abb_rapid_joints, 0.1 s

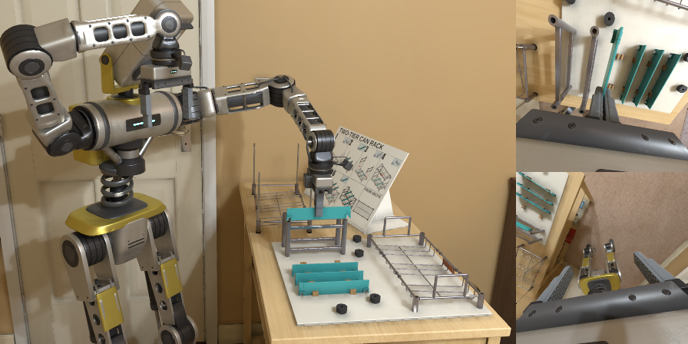R joints 146 31 -105 101 -41 97 -113, 326 -102 476, 0 0 -100, 0 -100 0, 110. L joints 107 50 -124 89 -78 70 79, 488 307 161, 0 0 -100, 71 -70 0, 2. Torso joints 462. Base. Camera 1251 -917 742, -60 74 -31, 78 63 1
T_ROB_R: MoveAbsJ [146.0,30.7,-104.8,100.8,-40.8,97.4,-113.1], vmax, fine, tool0;
T_ROB_R: g_MoveTo 110.0;
T_ROB_L: MoveAbsJ [106.9,50.0,-123.7,88.6,-78.2,69.9,78.7], vmax, fine, tool0;
T_ROB_L: g_MoveTo 1.7;
Set_torso [461.6];
Set_base [0.0,0.0,0.0];

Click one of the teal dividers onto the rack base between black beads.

T_ROB_R: MoveAbsJ [146.1,30.7,-104.7,100.7,-40.7,97.5,-113.1], vmax, fine, tool0;
T_ROB_L: MoveAbsJ [113.4,61.9,-122.8,98.7,-80.8,76.9,77.6], vmax, fine, tool0;
T_ROB_L: g_MoveTo 0.0;
